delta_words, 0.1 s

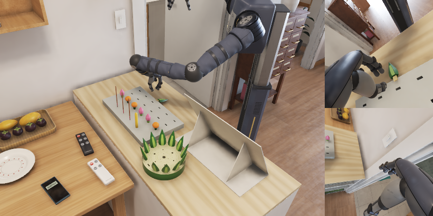R 109 504 1662, 0 100 0, -100 0 6, 96, tips 15 -12 123, 21 106 124, 4 106 125, -13 107 122, -28 104 102. L -29 847 1310, 0 100 0, -80 0 -60, 19, tips 15 -29 124, 23 -64 125, 7 -64 125, -10 -41 66, -22 -40 59. Base. Camera 959, 1 60 80, 100 -2 0

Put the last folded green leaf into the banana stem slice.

R right 0 L right 0 tipaway 0 open 2t500501501i500497501m500500500r500500499l500500500 B500500500
